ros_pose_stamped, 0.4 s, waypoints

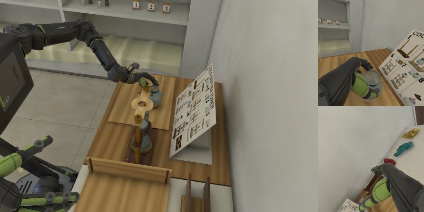R 443 -416 1306, 70 65 -29, 57 -75 -33, 96, tips 15 -12 123, 21 106 124, 4 106 125, -13 107 122, -28 104 102. L 590 331 904, 70 -19 -69, -26 -97 0, 63, tips 15 -8 125, 24 -86 126, 6 -86 125, -10 -40 66, -21 -39 60. Base. Camera 607 -656 1699, 2 73 -68, 100 4 7
right_pose: {position: {x: 0.4427, y: -0.4162, z: 1.3060}, orientation: {x: -0.786, y: -0.158, z: -0.509, w: 0.313}}
right_gripper: {position: 0.0960}
right_thumb: {thumb_x: 0.0149, thumb_y: -0.0120, thumb_z: 0.1231}
right_index: {index_x: 0.0211, index_y: 0.1057, index_z: 0.1242}
right_middle: {middle_x: 0.0039, middle_y: 0.1063, middle_z: 0.1253}
right_ring: {ring_x: -0.0125, ring_y: 0.1067, ring_z: 0.1216}
right_little: {little_x: -0.0282, little_y: 0.1044, little_z: 0.1022}
left_pose: {position: {x: 0.5903, y: 0.3306, z: 0.9039}, orientation: {x: 0.911, y: -0.122, z: 0.390, w: 0.050}}
left_gripper: {position: 0.0627}
left_thumb: {thumb_x: 0.0151, thumb_y: -0.0083, thumb_z: 0.1246}
left_index: {index_x: 0.0238, index_y: -0.0861, index_z: 0.1256}
left_middle: {middle_x: 0.0063, middle_y: -0.0861, middle_z: 0.1254}
left_ring: {ring_x: -0.0099, ring_y: -0.0400, ring_z: 0.0658}
left_little: {little_x: -0.0214, little_y: -0.0390, little_z: 0.0600}
base: {forward: 0.0000, left: 0.0000, turn_left: 0.000}

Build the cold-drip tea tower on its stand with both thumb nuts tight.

right_pose: {position: {x: 0.4430, y: -0.4167, z: 1.3059}, orientation: {x: -0.786, y: -0.159, z: -0.509, w: 0.313}}
left_pose: {position: {x: 0.5903, y: 0.3307, z: 0.9042}, orientation: {x: 0.912, y: -0.123, z: 0.388, w: 0.048}}
left_gripper: {position: 0.0487}
left_thumb: {thumb_x: 0.0152, thumb_y: -0.0160, thumb_z: 0.1246}
left_index: {index_x: 0.0237, index_y: -0.0779, index_z: 0.1256}
left_middle: {middle_x: 0.0063, middle_y: -0.0809, middle_z: 0.1254}
left_ring: {ring_x: -0.0099, ring_y: -0.0400, ring_z: 0.0654}
left_little: {little_x: -0.0214, little_y: -0.0391, little_z: 0.0591}
base: {forward: 0.0000, left: 0.0002, turn_left: 0.000}
